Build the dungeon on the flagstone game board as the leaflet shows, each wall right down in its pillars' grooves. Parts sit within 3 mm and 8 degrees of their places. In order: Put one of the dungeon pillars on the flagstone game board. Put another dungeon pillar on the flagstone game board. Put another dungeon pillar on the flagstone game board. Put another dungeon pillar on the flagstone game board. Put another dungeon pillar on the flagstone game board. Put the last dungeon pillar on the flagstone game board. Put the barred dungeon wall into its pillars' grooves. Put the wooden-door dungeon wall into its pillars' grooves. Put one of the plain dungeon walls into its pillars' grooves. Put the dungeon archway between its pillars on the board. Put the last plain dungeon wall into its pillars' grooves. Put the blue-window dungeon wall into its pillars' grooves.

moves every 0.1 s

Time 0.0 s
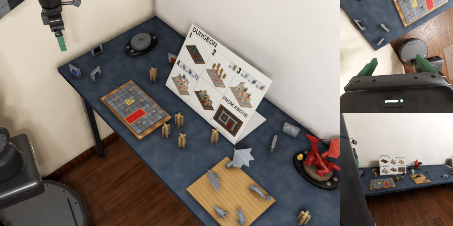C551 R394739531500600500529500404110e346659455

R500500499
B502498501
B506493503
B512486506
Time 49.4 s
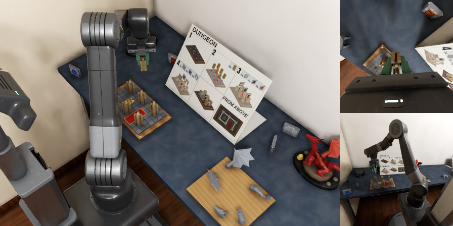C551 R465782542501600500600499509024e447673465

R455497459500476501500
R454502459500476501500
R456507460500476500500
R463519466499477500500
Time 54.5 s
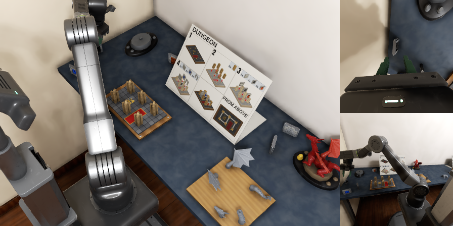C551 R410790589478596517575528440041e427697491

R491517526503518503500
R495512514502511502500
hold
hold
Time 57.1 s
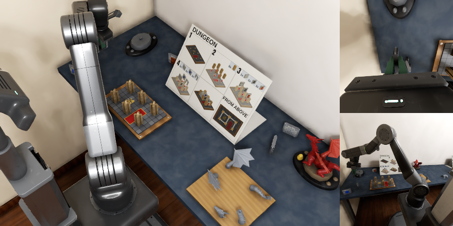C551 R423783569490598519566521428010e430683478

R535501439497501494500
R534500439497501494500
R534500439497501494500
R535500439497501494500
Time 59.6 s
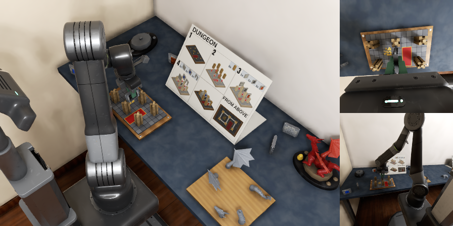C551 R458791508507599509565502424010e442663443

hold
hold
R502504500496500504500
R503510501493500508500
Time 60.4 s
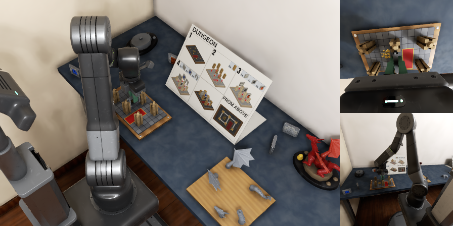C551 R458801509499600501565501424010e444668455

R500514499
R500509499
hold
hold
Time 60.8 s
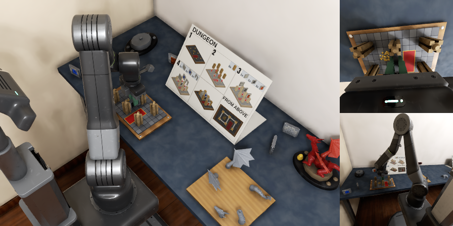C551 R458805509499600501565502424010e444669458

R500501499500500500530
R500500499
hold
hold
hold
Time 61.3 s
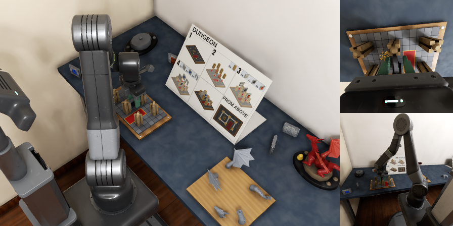C551 R458805509499600501565502424040e444669458

hold
hold
hold
R501481499
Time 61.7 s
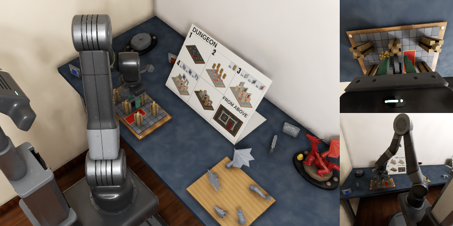C551 R458804508499600501565501424040e444669458

R502463501500503500500
R508457511500511500500
R515463523500518500500
R522472534500522500500
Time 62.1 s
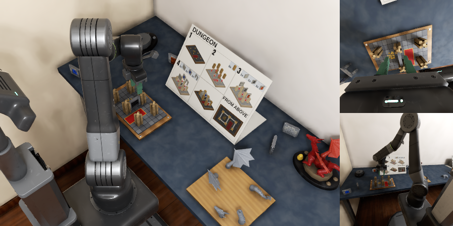C551 R463787516499600502550502413040e445665449

R525481540500523500500
R527487542499522500500
R528490543500522500500
R528493543500523500500
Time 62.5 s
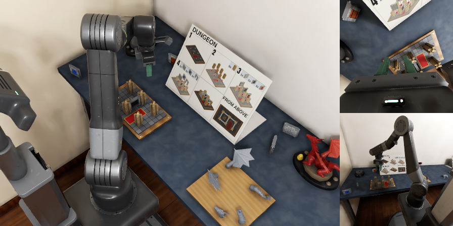C551 R474782535499600501517501402040e450670459

R527496543500523500500
R527500543500522500500
R528503543500522499500
R528507543500522499500
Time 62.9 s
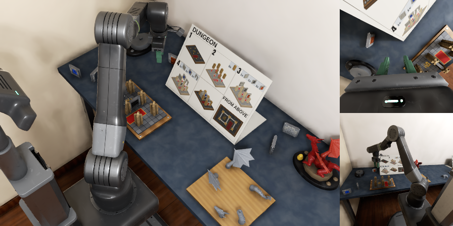C551 R486783554500600500483500401040e456680475

R526510542501522500500
R526513541501522500500
R525515538500522500500
R519520531500520500500
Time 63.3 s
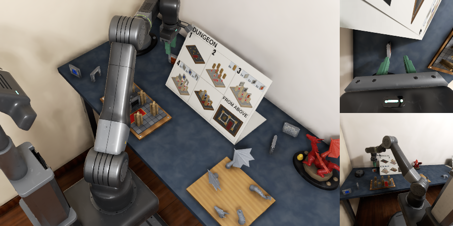C551 R497789572500600499452499412040e463696490

R513522521501516500500
R507514509501509499500
R502504502
R499499499
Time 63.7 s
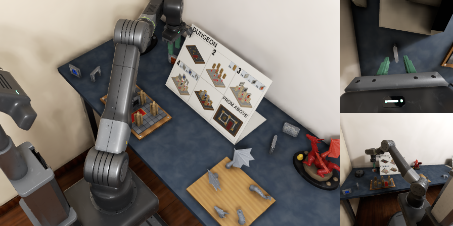C551 R500794576500600500442500419040e465704496

hold
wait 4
R500498499
hold
hold
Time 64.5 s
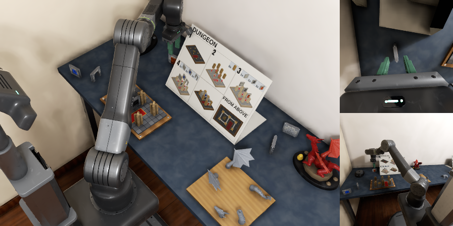C551 R500794576500600500442500418040e465704496

hold
R500516499500498500500
R501532500500496500483
R501535500
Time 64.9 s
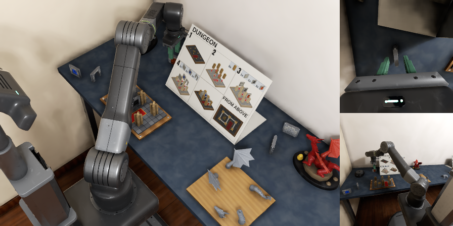C551 R500803577500600499445500416040e465707498

R501526499501499500500
R500514498
hold
hold
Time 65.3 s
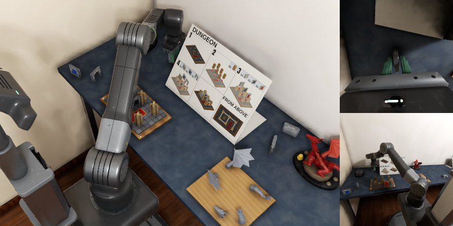C551 R500809576500600500445500416023e466710500

R500499499500500500477
hold
hold
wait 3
R500479499500498500500
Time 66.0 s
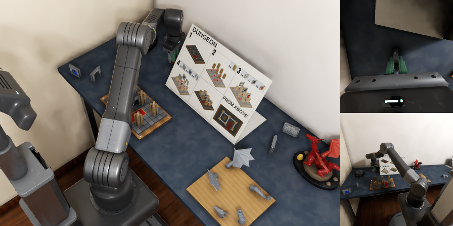C551 R500809576500600500445500416010e466710500

R499459497500495500500
R494446489500488499500
R487447479499481498500
R479459465499478498500
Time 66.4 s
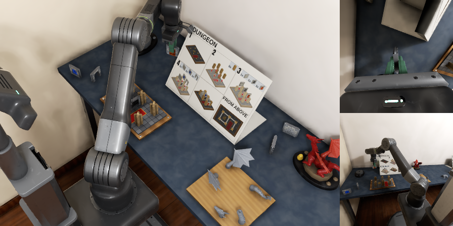C551 R497789572502600500461501408010e463698492

R472477453499478498500
R468490447499478497500
R467496445499477497500
R471499444499477498500
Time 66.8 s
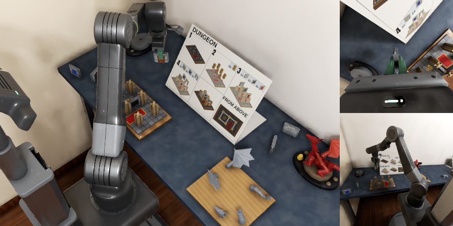C551 R484783551506600500494501400010e454680474

R474499442499478498500
R479499440500478498500
R484499438500478498500
R488499437500478498500
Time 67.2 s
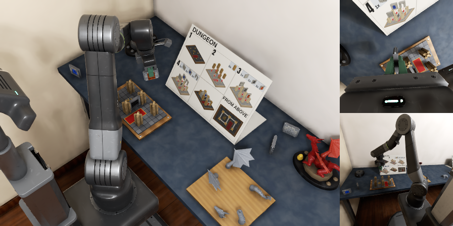C551 R475783525509600503528500404010e449667454

R491499438500478498500
R493501441501479498500
R494504447501481498500
R495508460500485498500
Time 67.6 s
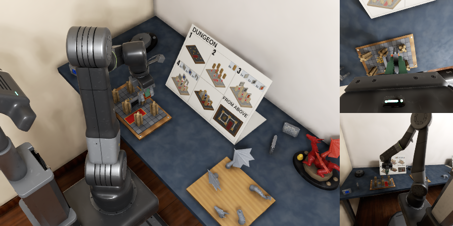C551 R472784500510599508556501417010e446660433

R496511473500489499500
R498508486500493500500
R500503495
hold
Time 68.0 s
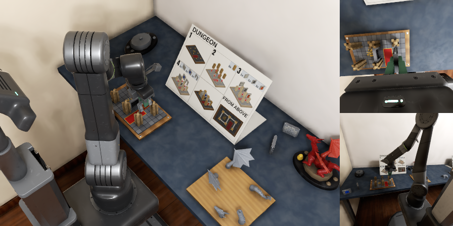C551 R471787493510599509566500425010e446660429

hold
hold
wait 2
R501500501
hold
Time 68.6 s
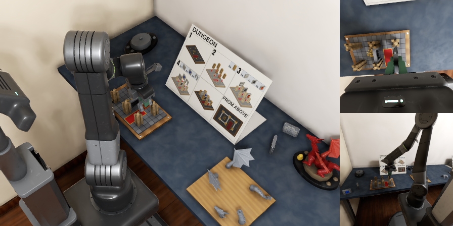C551 R471787493510599509565500424010e446660430

hold
R500500499
hold
R500501499
R500502499
R501504499
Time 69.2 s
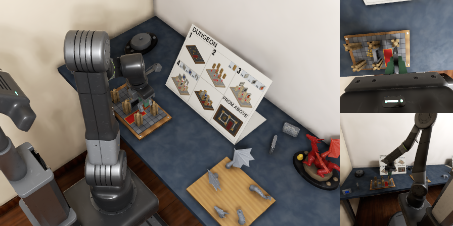C551 R471788493510599509565500424010e446660430

R501505500
R500505500
R498504498
R498503498
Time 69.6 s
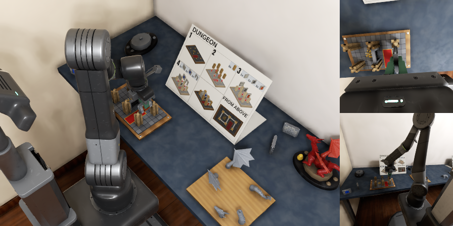C551 R471790493510599509565500424010e446660432

R500503499498500502500
R501504500
R501502500499500502500
hold
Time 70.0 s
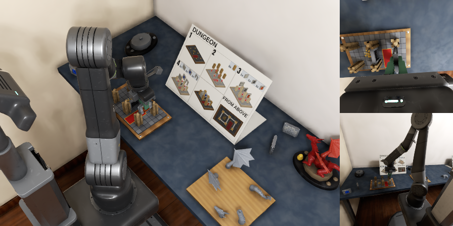C551 R471791493508599507565500424010e447661435

hold
hold
R501505501496500504500
R502511502493500508500
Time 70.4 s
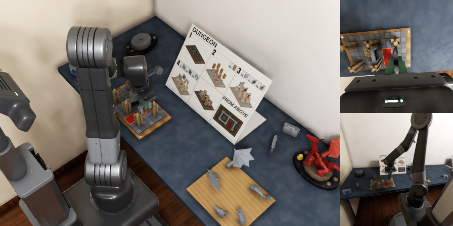C551 R471792493505600505565500424010e447661436

R503518501494500506500
R501521500
R500522499
R500519499
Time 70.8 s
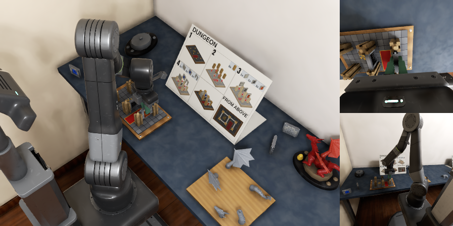C551 R471801493500600499565499424010e450665448

R500514499
R500509499
R500504499
hold
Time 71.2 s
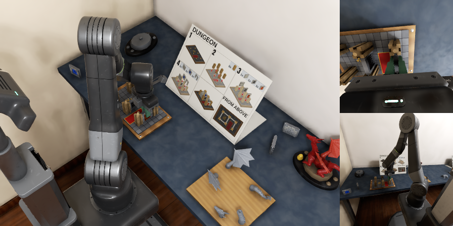C551 R471805493500600500565500424010e450666452

hold
R500501499500501500530
hold
hold
hold
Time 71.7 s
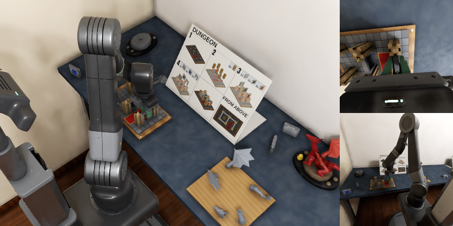C551 R471805493500600500565500424031e450667452

hold
hold
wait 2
R501479499500499500500
R504459497
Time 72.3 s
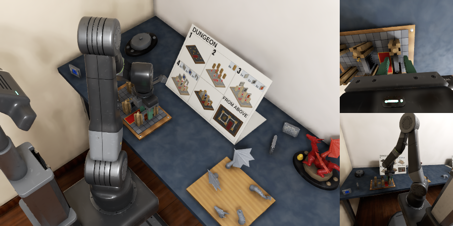C551 R472802493500600499565499424040e450665449

R520455489501497500500
R537462480500495500500
R550473473500494500500
R555482470500494500500
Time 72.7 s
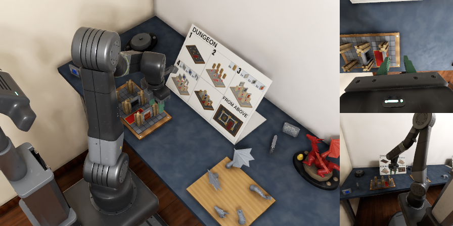C551 R485786486500600501570501428040e452660431

R558488470499494500500
R560490471499493499500
R561493473499493499500
R562495475499494499500
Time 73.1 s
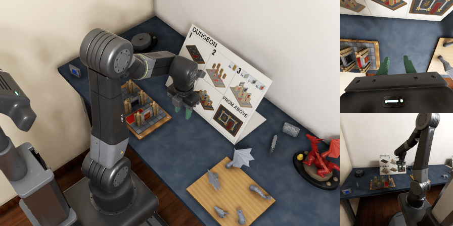C551 R511781474499600500577501436040e459660429

R563497478499494499500
R563499480500494499500
R564501482500494499500
R565502483499493499500
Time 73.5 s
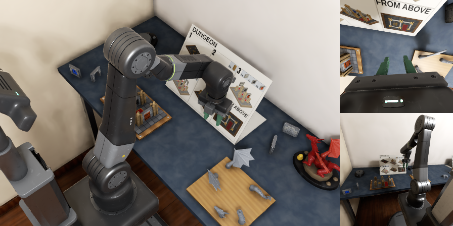C551 R538780466499600501582501443040e473664433

R565505486499493499500
R565507488500494499500
R565509491500494499500
R565511493499494499500
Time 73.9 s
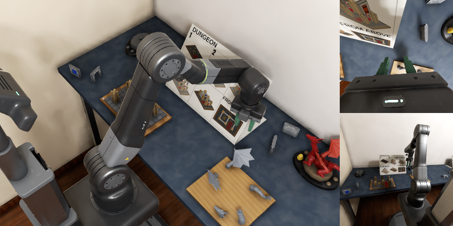C551 R566783461500600500587501451040e493673437

R563514495499494499500
R558516495500494500500
R545521496500495500500
R531524497500496499500
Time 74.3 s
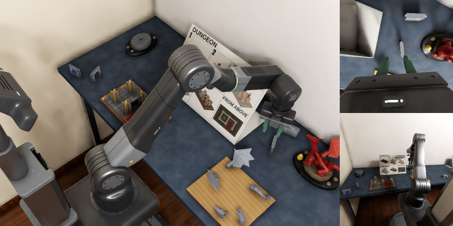C551 R591790459499600500591501458040e512687440

R515516499
hold
R499499500
hold
